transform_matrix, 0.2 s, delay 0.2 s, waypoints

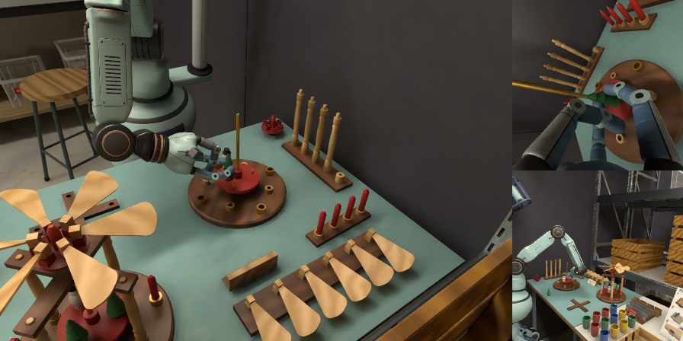R 435 21 935, 20 89 -40, -3 -40 -91, 29, tips 0 29 102, 17 9 147, -16 12 147. Base. Camera 1016 -296 1432, -65 44 -62, 54 84 4
matrix: 0.979 -0.031 0.199 0.435 -0.195 -0.403 0.894 0.021 0.052 -0.915 -0.400 0.935; gripper: 0.029; thumb: 0.000 0.029 0.102; index: 0.017 0.009 0.147; middle: -0.016 0.012 0.147
base: 0.000 0.000 0.000

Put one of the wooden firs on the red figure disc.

matrix: 0.976 -0.113 0.188 0.437 -0.216 -0.351 0.911 0.034 -0.037 -0.929 -0.367 0.927; gripper: 0.015; thumb: 0.000 0.028 0.102; index: 0.006 0.009 0.143; middle: -0.007 0.010 0.143
base: -0.001 0.000 0.000
